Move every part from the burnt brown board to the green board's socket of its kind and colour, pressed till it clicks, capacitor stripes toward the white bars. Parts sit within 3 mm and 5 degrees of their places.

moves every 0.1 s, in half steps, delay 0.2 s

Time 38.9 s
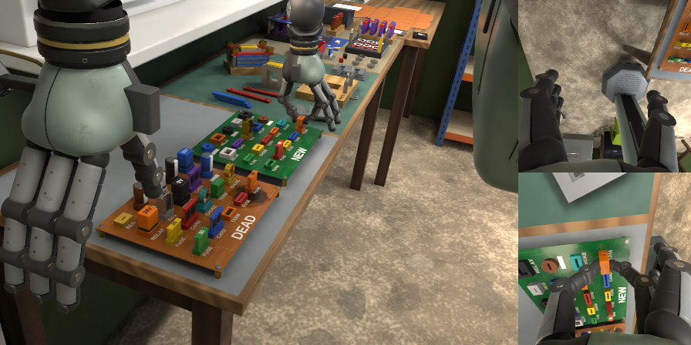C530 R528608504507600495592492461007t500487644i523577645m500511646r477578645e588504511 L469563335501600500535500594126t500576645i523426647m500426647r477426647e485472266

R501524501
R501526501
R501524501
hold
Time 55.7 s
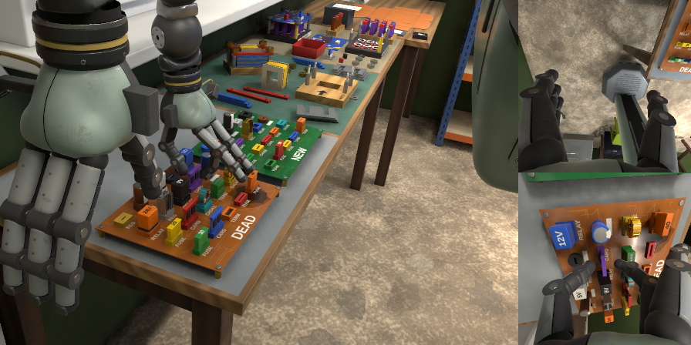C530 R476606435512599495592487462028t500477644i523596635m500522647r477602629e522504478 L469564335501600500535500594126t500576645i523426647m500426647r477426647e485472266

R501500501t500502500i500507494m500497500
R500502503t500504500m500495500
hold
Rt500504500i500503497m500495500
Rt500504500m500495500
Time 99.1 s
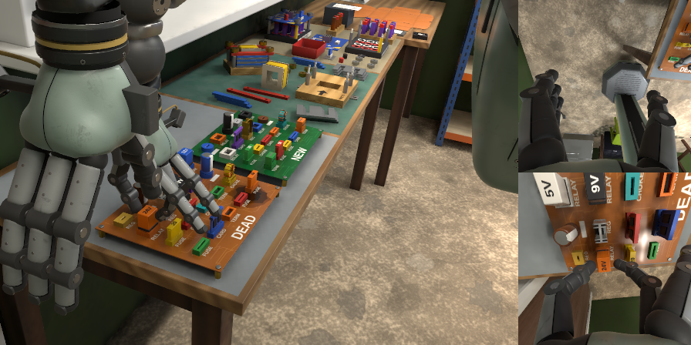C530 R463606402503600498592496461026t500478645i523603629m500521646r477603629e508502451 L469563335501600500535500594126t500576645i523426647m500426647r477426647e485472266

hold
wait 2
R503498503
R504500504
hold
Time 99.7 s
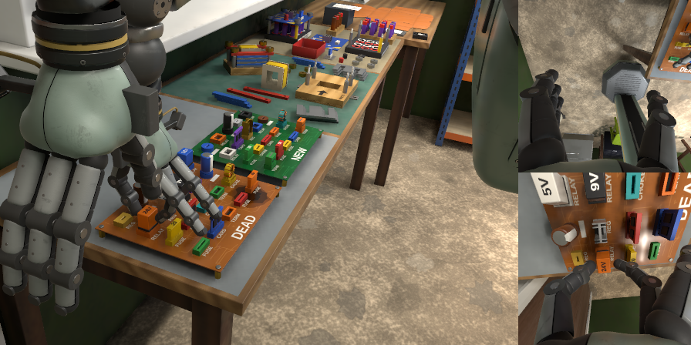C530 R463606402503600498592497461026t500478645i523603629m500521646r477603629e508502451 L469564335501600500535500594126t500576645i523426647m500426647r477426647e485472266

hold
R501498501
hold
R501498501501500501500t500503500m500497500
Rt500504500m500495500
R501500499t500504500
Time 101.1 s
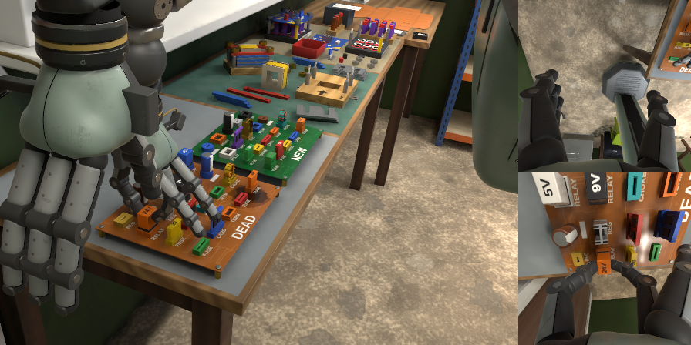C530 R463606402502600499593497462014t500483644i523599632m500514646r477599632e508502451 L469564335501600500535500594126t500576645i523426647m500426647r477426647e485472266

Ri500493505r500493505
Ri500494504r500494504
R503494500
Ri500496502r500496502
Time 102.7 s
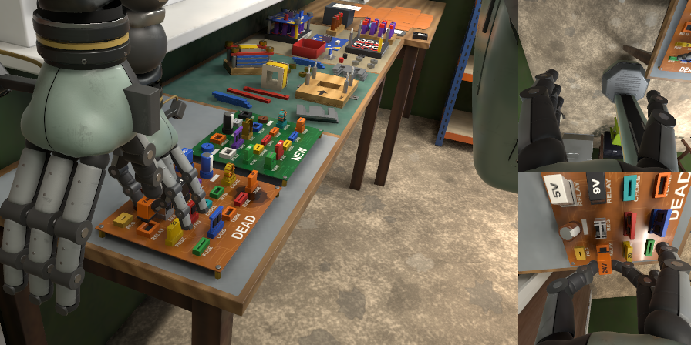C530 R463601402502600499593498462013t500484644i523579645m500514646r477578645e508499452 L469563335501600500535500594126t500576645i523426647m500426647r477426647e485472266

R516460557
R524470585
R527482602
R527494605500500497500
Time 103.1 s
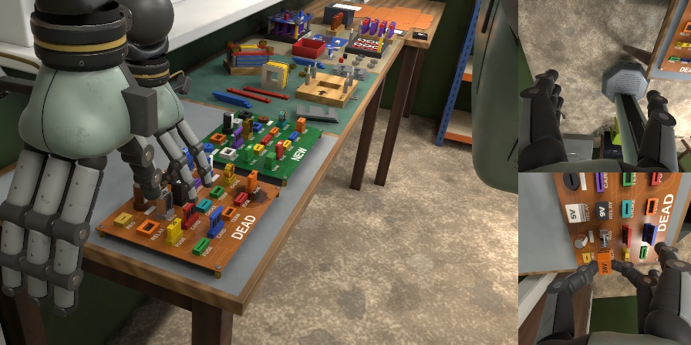C530 R465594408502600499593498462013t500484644i523578644m500514646r477577645e512494458 L469564335501600500535499594126t500576645i523426647m500426647r477426647e485472266

R527498602499500496500e543494564
R528500604e546492561
R527498605e547492557
R528498606500500497500e547494551
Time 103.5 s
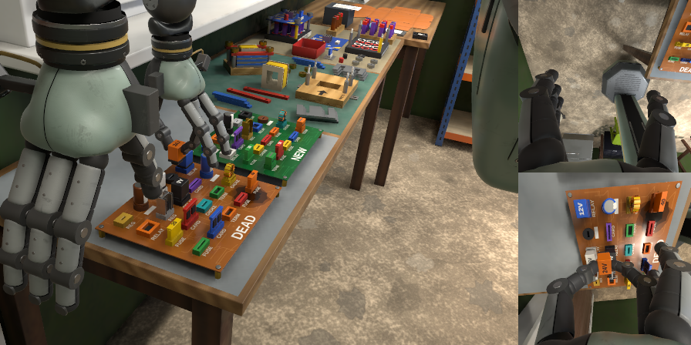C530 R470592430504600498592496462013t500484644i523578644m500514646r477577645e521492474 L469564335501600500535500594126t500576645i523426647m500426647r477426647e485472266

R530498605e546500547
R530500605500500497500e545502543
R526500604e546496539
R527502602
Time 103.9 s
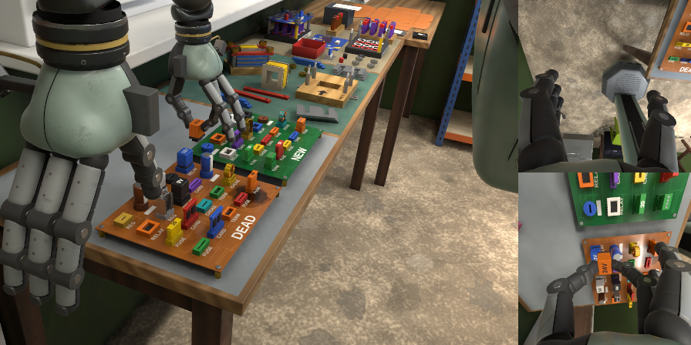C530 R476592455505600498592494462013t500484644i523578644m500514646r477577645e532490486 L469563335501600500535500594126t500576645i523426647m500426647r477426647e485472266

R527512594500500497500
R523526584
R516538560
R511544534
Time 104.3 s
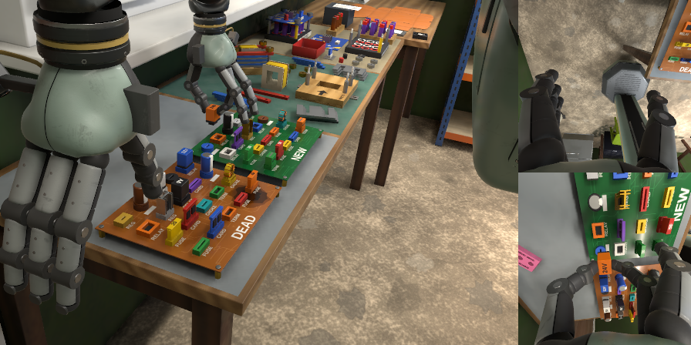C530 R481594477507600497592493462013t500484644i523578644m500514646r477577645e542491494 L469563335501600500535500594126t500576645i523426647m500426647r477426647e485472266

R507536513
R503524503
hold
R501502499
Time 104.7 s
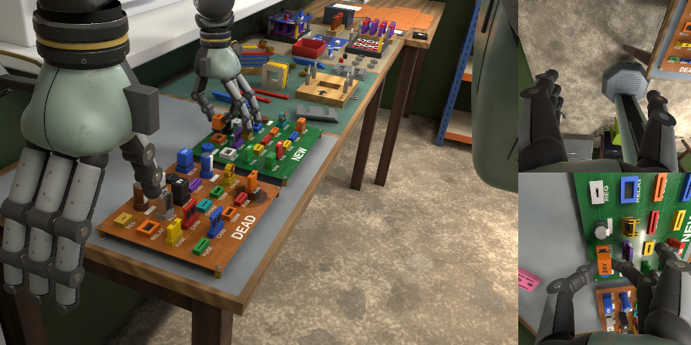C530 R483602483507600497592493462013t500484644i523578644m500514646r477577645e543496496 L469563335501600500535500594126t500576645i523426647m500426647r477426647e485472266

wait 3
R501498499
R500500497
hold
hold
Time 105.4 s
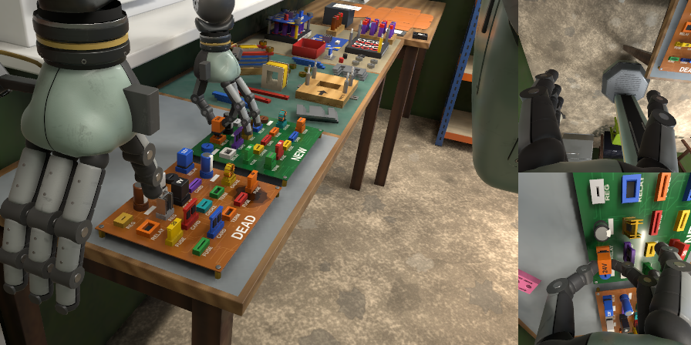C530 R483603483507600497592493462013t500484644i523578644m500514646r477577645e543496496 L469563335501600500535500594126t500576645i523426647m500426647r477426647e485472266

hold
R503502500
R503506500501502501500
R503506500
R501506499
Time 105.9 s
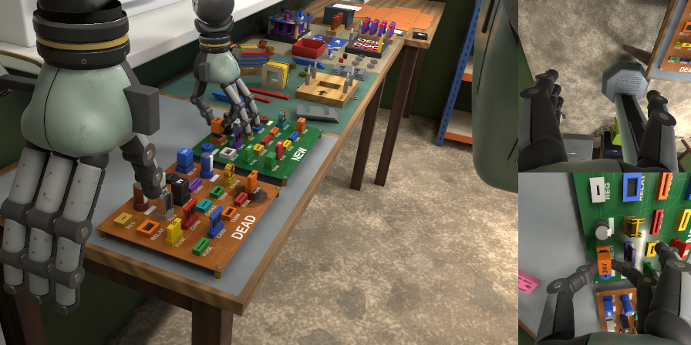C530 R482604483507600497592493462013t500484644i523578644m500514646r477577645e543497496 L469563335501600500535500594126t500576645i523426647m500426647r477426647e485472266

R501508499
R501512499
R501518501e492520497
R501524501e492526497
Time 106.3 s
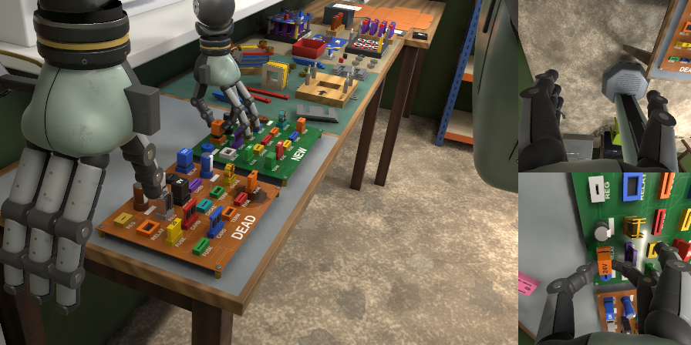C530 R482605483506600498592494461013t500484643i523578644m500515646r477577645e543498496 L469563335501600500535500594126t500576645i523426647m500426647r477426647e485472266

R500528503t500529484i500499501m500455467e493526499
R500530503
R503532503
Rt500529484m500455470
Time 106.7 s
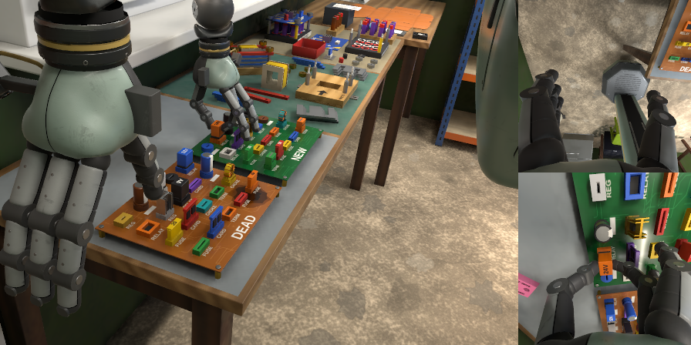C530 R482606483506600498592494461013t500485642i523578645m500516645r477577645e542500496 L469563335501600500535499594126t500576645i523426647m500426647r477426647e485472267

R501526499
R501524499
R501516499
R503508500
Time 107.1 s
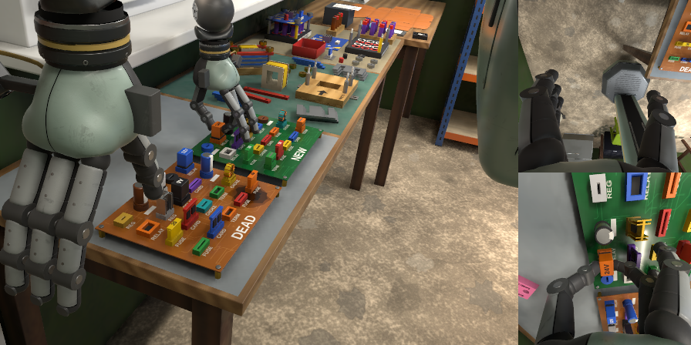C530 R482607483506600498592494461013t500487641i523577645m500517644r477577645e542501496 L469563335501600500535500594126t500576645i523426647m500426647r477426647e485472267

R503504500
R501500499
R501500499500500500500
R501500499
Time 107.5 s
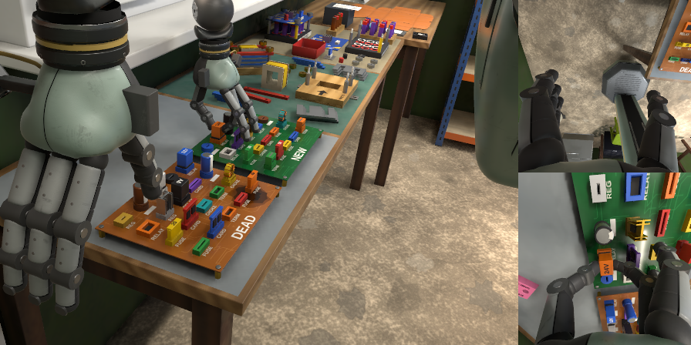C530 R482607484506600498592493461013t500486642i523577645m500516645r477577645e542501497 L469564335501600500535500594126t500576645i523426647m500426647r477426647e485472267

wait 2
R501498499501500504500
R501494499503500506500
R501492499
hold
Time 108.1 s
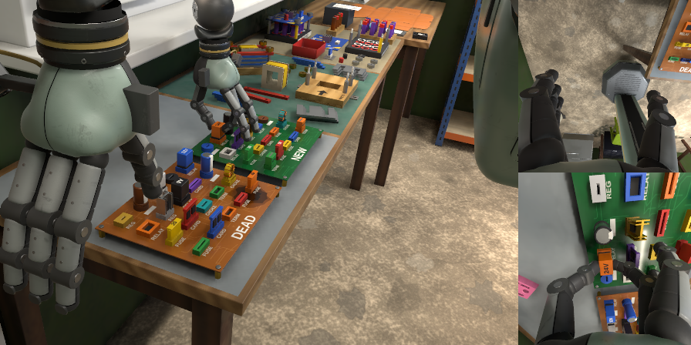C530 R482607483506600498592494461013t500486642i523577645m500516645r477577645e543500497 L469563335501600500535500594126t500576645i523426647m500426647r477426647e485472266

hold
R500496500t500516493m500474488
R500498500t500500499m500499500
Rt500499500m500499500
Rm500500499
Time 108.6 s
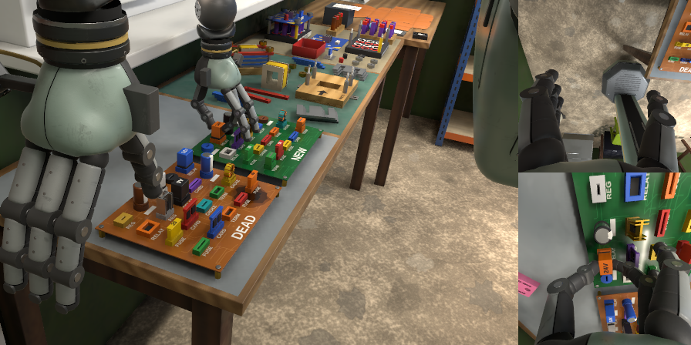C530 R482607483504600499592496461014t500485643i523577645m500516646r477577645e544500498 L469563335501600500535500594126t500576645i523426647m500426647r477426647e485471266

Rt500499500
Rm500500499
R501496499t500499500
R503490497
R502474490m500498500
R500462475
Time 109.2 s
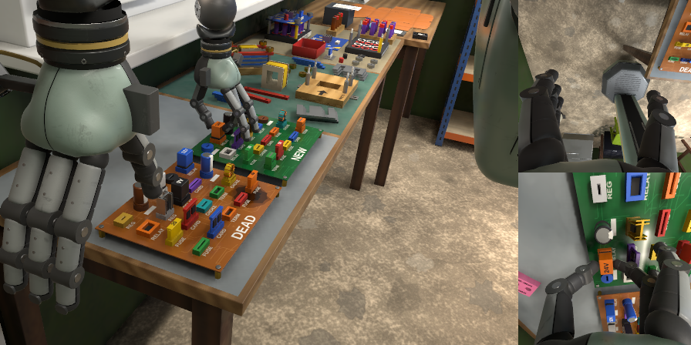C530 R482606483504600499592496461019t500483643i523577645m500519646r477577645e544500498 L469563335501600500535500594126t500576645i523426647m500426647r477426647e485471266

R496464442t500499500i500503499m500499500r500503499
R491476411t500497501i500513493m500501501r500513493
R489488394499500499500t500496501i500517490m500502501r500517491
R490496390i500516489r500516490
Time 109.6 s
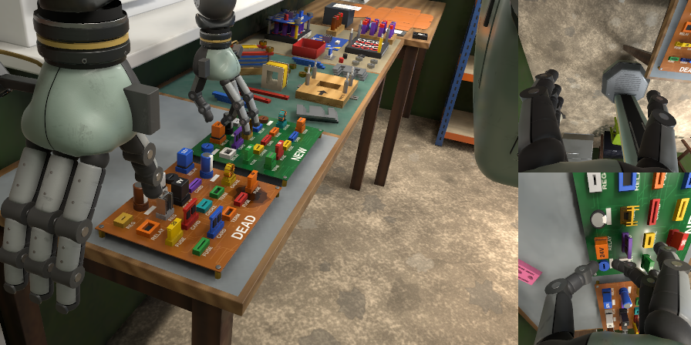C530 R482600477504600499592496461018t500482643i523578645m500518646r477578645e544497497 L469563335501600500535500594126t500576645i523426647m500426647r477426647e485471266

R490500390499500499500t500497501i500512491m500502500r500512491e448500458
R489498388499500499500i500508494r500507494
R490498390r500507493
R491500391499500499500i500504497
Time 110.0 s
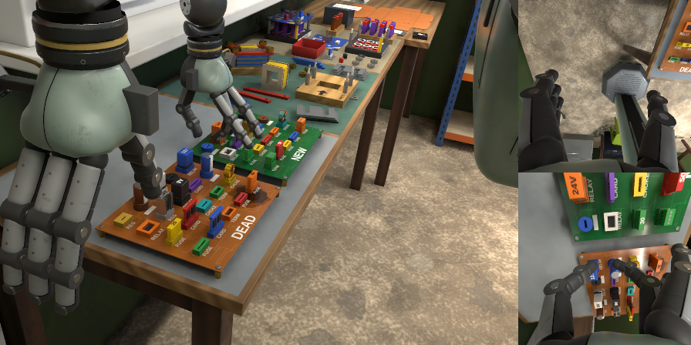C530 R479599454505600498592495461024t500479644i523596634m500520646r477596635e534497490 L469563335501600500535500594126t500576645i523426647m500426647r477426647e485471266

R490500390497500497500r500504496e447506440
R490498390e446490427
R490496392e449488422
R489498391e453502423
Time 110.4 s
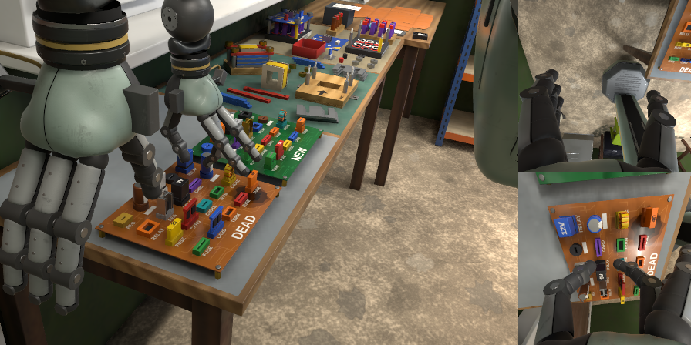C530 R477599430506600497592493461026t500478645i523602629m500521646r477599633e522498478 L469564335501600500535500594126t500576645i523426647m500426647r477426647e485471266

R491508399497500500500e460516427
R493516412r500504496e467518432
R496528439
R500538466r500506494
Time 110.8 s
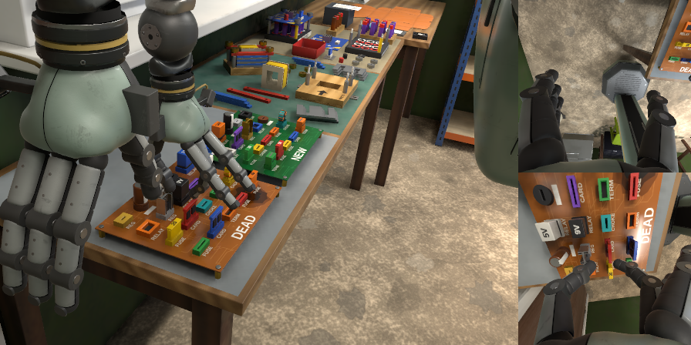C530 R475599407507600497592492461026t500478645i523603629m500521646r477598633e512498462 L469564335501600500535500594126t500576645i523426647m500426647r477426647e485471266

R500532489
R501522499
R501510501r500504496
hold
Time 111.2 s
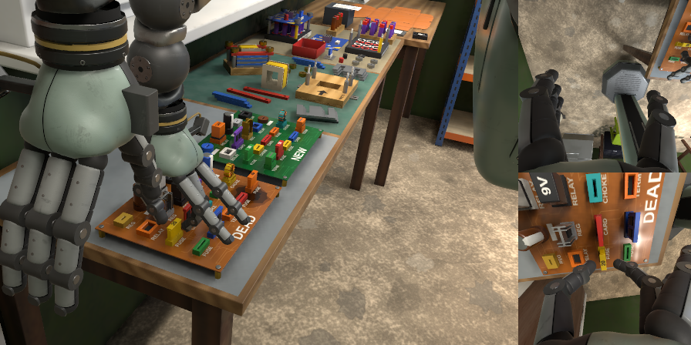C530 R474606397507600497592492461026t500478645i523603629m500521646r477598633e509503454 L469564335501600500535500594126t500576645i523426647m500426647r477426647e485472266

hold
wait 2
R503498503r500504496
hold
R503498503
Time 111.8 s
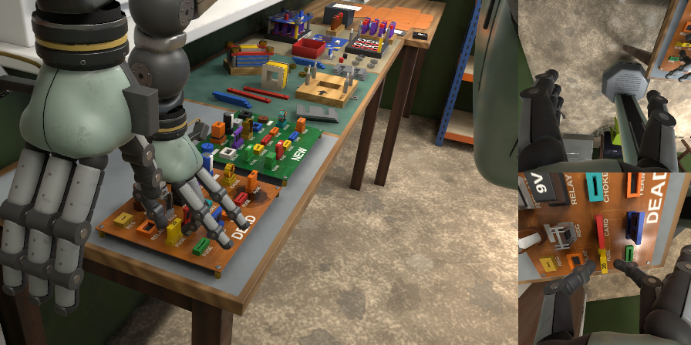C530 R474608397507600496592492461026t500478645i523603629m500521646r477598633e509504454 L469564335501600500535500594126t500576645i523426647m500426647r477426647e485472266

Rr500504496
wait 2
R501502501500498500500t500503500m500497500
R501504501t500504500m500496500
Rt500504500m500496500
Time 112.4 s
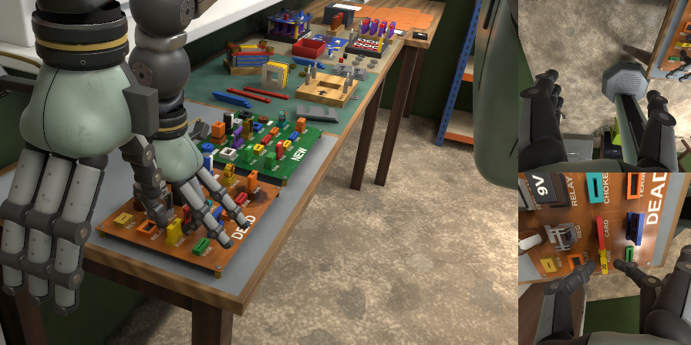C530 R474608398507600496592492461026t500478645i523603629m500521646r477598633e509504454 L469564335501600500535500594126t500576645i523426647m500426647r477426647e485472266

Rt500504500m500496500
Rt500504500m500496500
Rt500504500m500496500
Rt500504500m500496500
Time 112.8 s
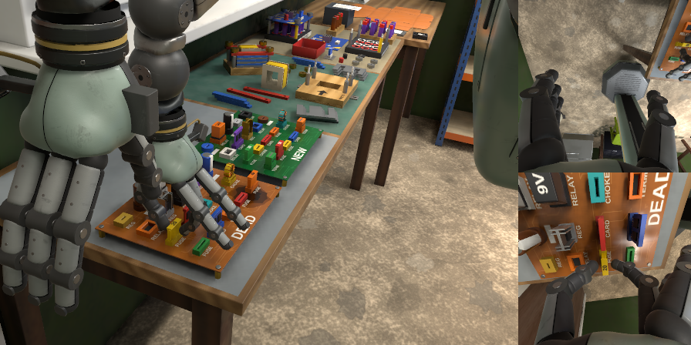C530 R474609398507600496592492462017t500482645i523603629m500517646r477598633e509504454 L469564335501600500535500594126t500576645i523426647m500426647r477426647e485472266

Rt500504500m500496500
Rt500504500m500496500
Rt500504500m500495500
Rt500499500m500495500
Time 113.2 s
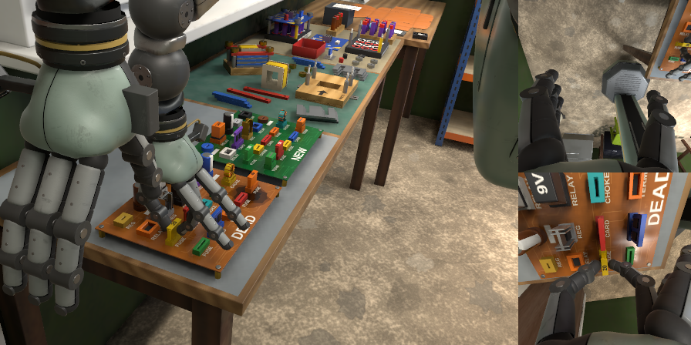C530 R474609398507600496592492462008t500486645i523603629m500512646r477598633e509504454 L469564335501600500535500594126t500576645i523426647m500426647r477426647e485472266

Rt500505498i500499501m500491496r500504496
Rt500519491i500496504m500473484r500502498
Rt500530482i500494505m500459469r500499501
Rt500532478i500494505m500457463r500496503
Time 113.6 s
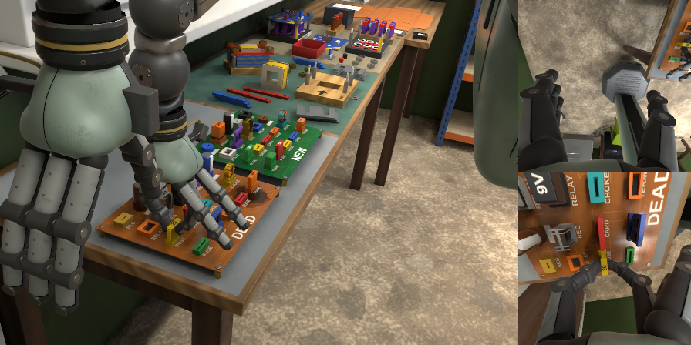C530 R474608398507600496592492462004t500487645i523603629m500509647r477598633e509504454 L469564335501600500535500594126t500576645i523426647m500426647r477426647e485472266

R503492500t500532479i500494505m500456463r500495504
R503486500i500494505r500495504
R501480501i500493505r500495503
R501472501500500500500r500497502
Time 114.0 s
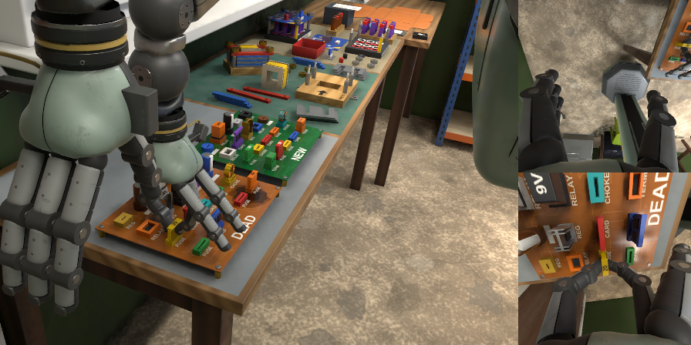C530 R474609398507600496592492462000t500490644i523596635m500508646r477593637e509504454 L469564335501600500535500594126t500576645i523426647m500426647r477426647e485472266

R503464500r500497502
R506468503i500496502m500455463r500496503
R507464510
R511454523i500496502r500499500
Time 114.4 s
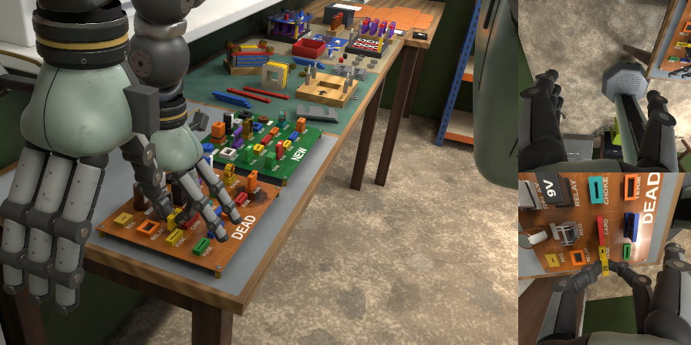C530 R474604398507600497592492462000t500491644i523589640m500508646r477589640e509501454 L469563335501600500535500594126t500576645i523426647m500426647r477426647e485472266

R526450547i500495503r500502499
R543458573
R553474591499500499500
R555490597500500497500e553484580
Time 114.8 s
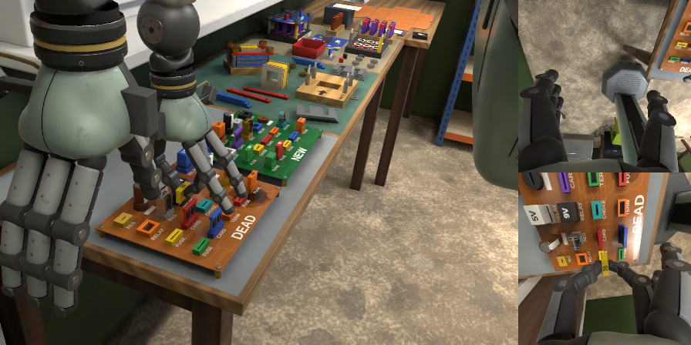C530 R477594405507600497592492462000t500491644i523584643m500508646r477585642e512496461 L469564335501600500535499594126t500576645i523426647m500426647r477426647e485472266

R554498595500500497500
R554500595499500496500
R554500595
R554500598499500496500
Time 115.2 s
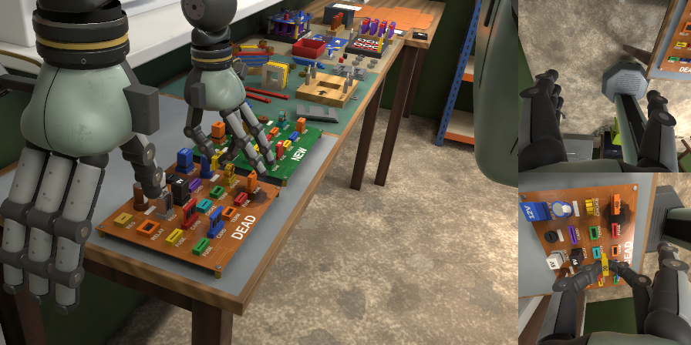C530 R489592425508600496592491462000t500491644i523582644m500508646r477587641e524492479 L469563335501600500535500594126t500576645i523426647m500426647r477426647e485471266

R555498597
R555498597500500497500e577494553
R554498595500500497500e577496548
R554500595499500496500e579502543
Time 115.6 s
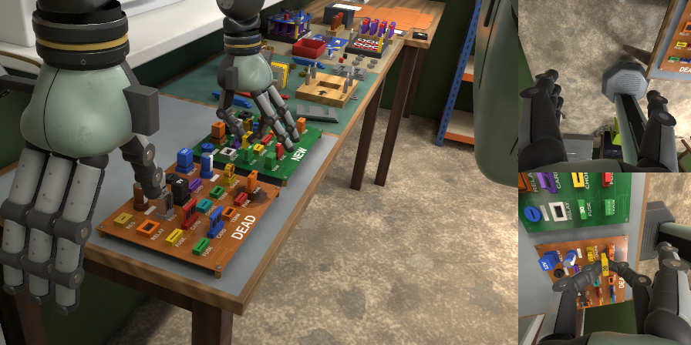C530 R500592446511599495592488462000t500491644i523582644m500508646r477587641e540492494 L469564335501600500535500594126t500576645i523426647m500426647r477426647e485472266

R554500593e579504538
R554504593e580506534
R550518585
R544536574
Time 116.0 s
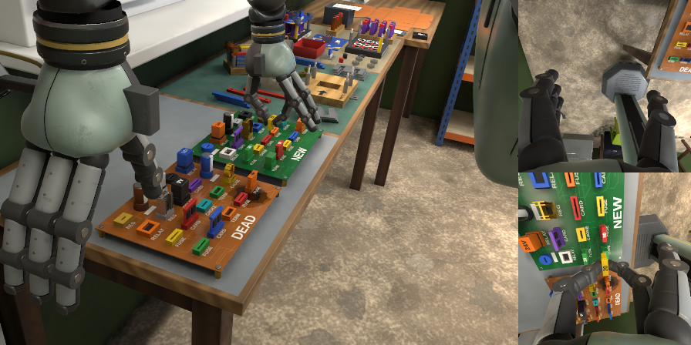C530 R511592467512599494592486463000t500491644i523582644m500508646r477587641e558492504 L469563335501600500535500594126t500576645i523426647m500426647r477426647e485472266

R530548551501500499500
R517550528
R507538510
R504526501
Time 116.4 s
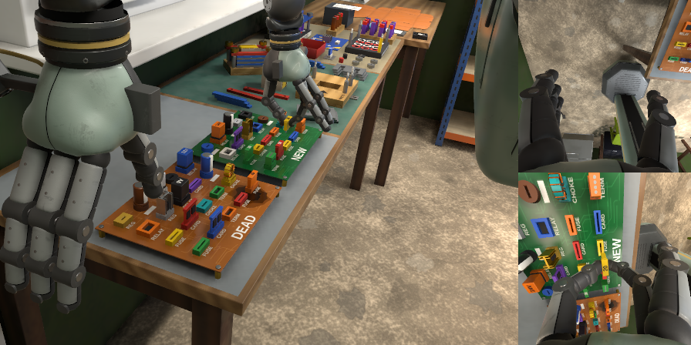C530 R518599480513599494592486463000t500491644i523582644m500508646r477587641e571497509 L469563335501600500535500594126t500576645i523426647m500426647r477426647e485472266

R501512499
R501502499
hold
hold
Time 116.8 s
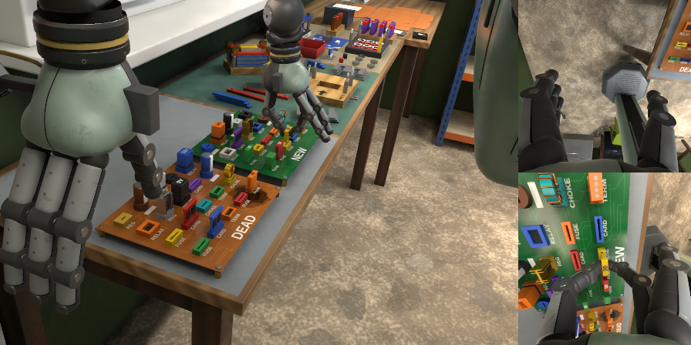C530 R519606482513599494592486463000t500491644i523582644m500508646r477587641e571500509 L469563335501600500535500594126t500576645i523426647m500426647r477426647e485472266

hold
hold
R500498497
hold
R500498497
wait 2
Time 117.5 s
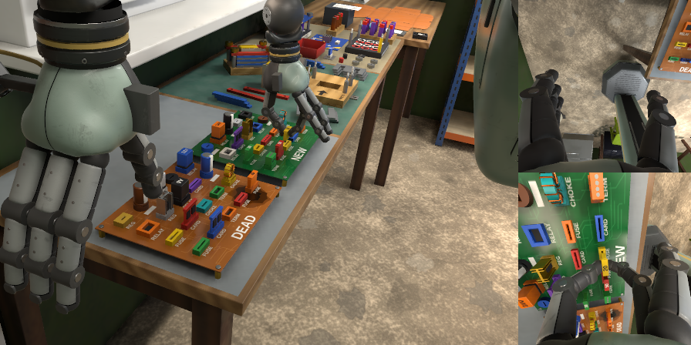C530 R519606482513599494592486463000t500491644i523582644m500508646r477587641e570500509 L469563335501600500535500594126t500576645i523426647m500426647r477426647e485472266

hold
R503500500497500500500
R503504500
R503508500
R503510500
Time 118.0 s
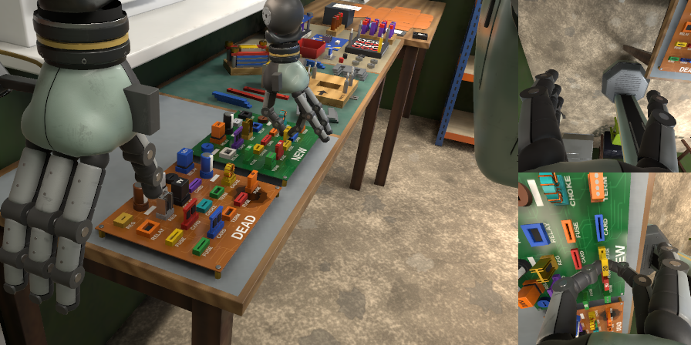C530 R519606482513599493592485463000t500491644i523582644m500508646r477587641e570500509 L469563335501600500535500594126t500576645i523426647m500426647r477426647e485472266

R500510500
R500512500
R499516501t500530481
R497520503
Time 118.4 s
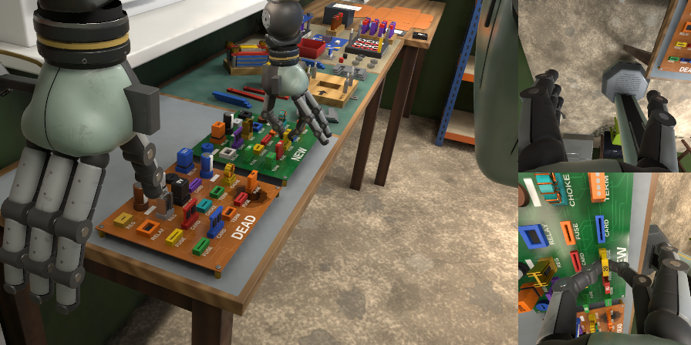C530 R519608482513599493592485463000t500491643i523582644m500508646r477587641e570500509 L469563335501600500535500594126t500576645i523426647m500426647r477426647e485472266

R497524503
R499528501
R499528501
R500526503
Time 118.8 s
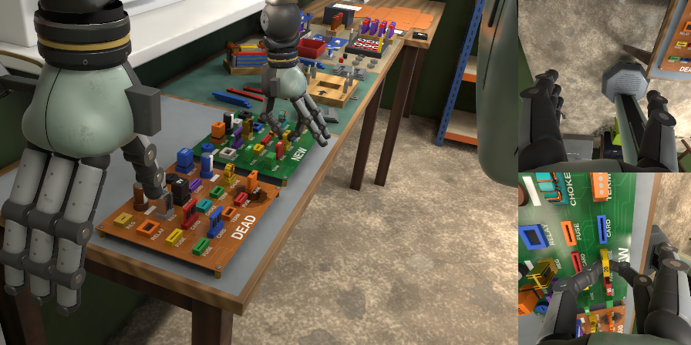C530 R518609482513599493592485463000t500492643i523582644m500509645r477587641e569501508 L469563335501600500535500594126t500576645i523426647m500426647r477426647e485472267

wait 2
R501514501
R503506500e500496500
R503502500
R503498500
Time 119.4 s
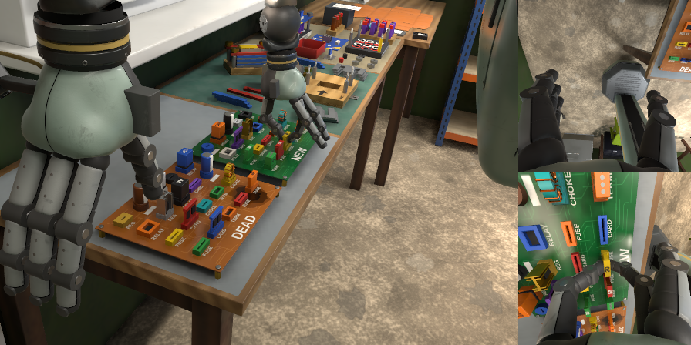C530 R518610482513599493592485463000t500494642i523582644m500511645r477587641e568502508 L469564335501600500535500594126t500576645i523426647m500426647r477426647e485472267

hold
hold
R501498499501500504500
R503496497503500509500
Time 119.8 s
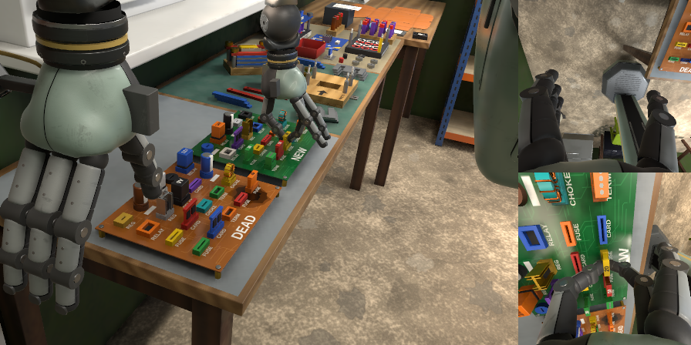C530 R518609482513599493592485463000t500493643i523582644m500510645r477587641e569501508 L469563335501600500535500594126t500576645i523426647m500426647r477426647e485472266

Rt500529480m500454464
R501494499
hold
hold
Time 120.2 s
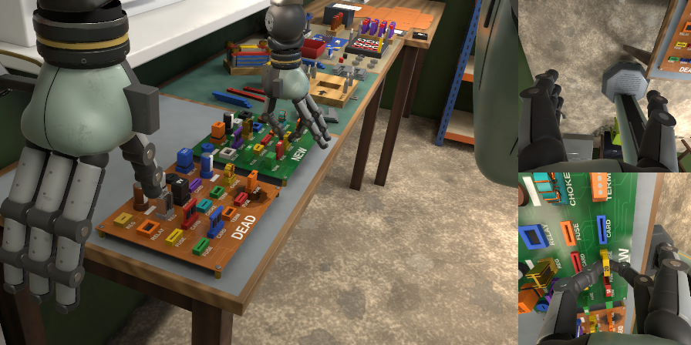C530 R519609482510599494592489463000t500492643i523582644m500510646r477587641e571501509 L469563335501600500535500594126t500576645i523426647m500426647r477426647e485472266

R501498499t500516492m500473486
R501500499t500499500m500499500r500501500
Rm500499500
Rm500500499
Rt500500499m500500499r500500501
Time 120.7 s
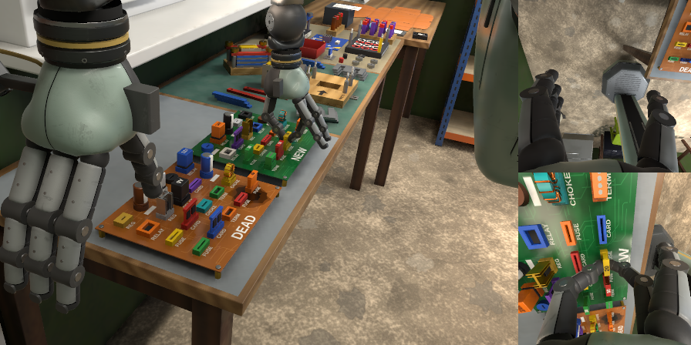C530 R519609482509599494592489463002t500492643i523582644m500511646r477587641e571501509 L469563335501600500535500594126t500576645i523426647m500426647r477426647e485472266

R501498499t500499499
R501496499t500497500m500502500
R501490499t500497500r500499500
R499474493
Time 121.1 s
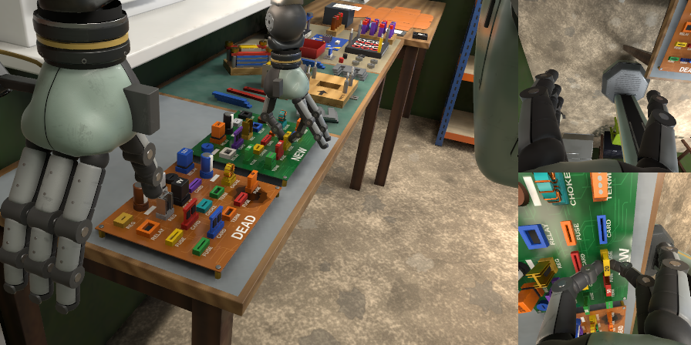C530 R518609482510599494592489463005t500490643i523582644m500513646r477588641e571501509 L469563335501600500535500594126t500576645i523426647m500426647r477426647e485472266

R492458483t500499500
R476456456t500499500i500503499r500505497
R461462429t500498501i500511493r500509494
R450478412t500497501i500514490m500501500r500514491e417482472
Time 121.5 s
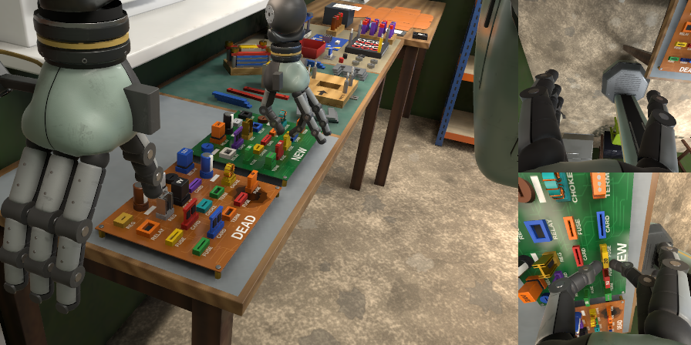C530 R518604480509599494592489463010t500487643i523582644m500514646r477583644e572499509 L469563335501600500535500594126t500576645i523426647m500426647r477426647e485472266

R447492406t500497501i500511492r500509493e410486465
R447498403501500501500t500497501r500513490
R449498405i500507495
R449498405501500501500
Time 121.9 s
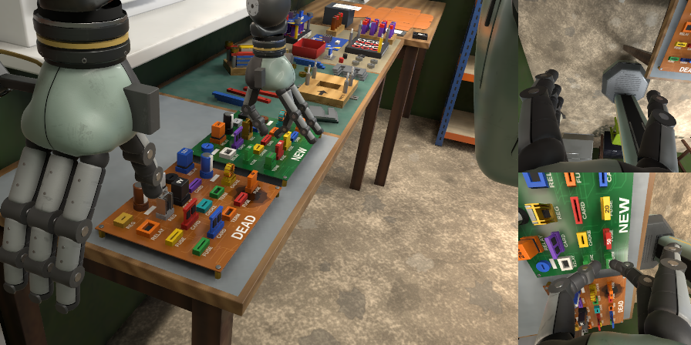C530 R508599463510599494592489463012t500485644i523592638m500515646r477591638e556495504 L469563335501600500535500594126t500576645i523426647m500426647r477426647e485472266

R449500405i500505496
R449500405i500505495r500503497e417502435
R449498405r500502498
R450498406500500503500i500503497
